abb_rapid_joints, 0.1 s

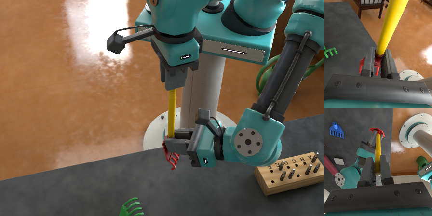R joints -33 50 67 -17 75 -90, 680 59 1088, 0 0 -100, -77 -63 0, 13. L joints 1 55 79 60 66 52, 679 65 901, 0 -95 -30, -100 0 0, 17. Camera 1173 196 1544, -66 -21 -72, -31 95 1
T_ROB_R: MoveAbsJ [-32.6,49.6,67.1,-17.1,75.0,-90.4], vmax, fine, tool0;
T_ROB_R: g_MoveTo 13.2;
T_ROB_L: MoveAbsJ [1.4,55.0,78.7,60.3,66.1,52.4], vmax, fine, tool0;
T_ROB_L: g_MoveTo 16.9;

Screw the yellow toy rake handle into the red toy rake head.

T_ROB_R: MoveAbsJ [-32.6,49.5,67.4,-16.9,74.6,-64.2], vmax, fine, tool0;
T_ROB_R: g_MoveTo 8.4;
T_ROB_L: MoveAbsJ [1.4,55.0,78.7,60.4,66.1,52.2], vmax, fine, tool0;
T_ROB_L: g_MoveTo 0.0;
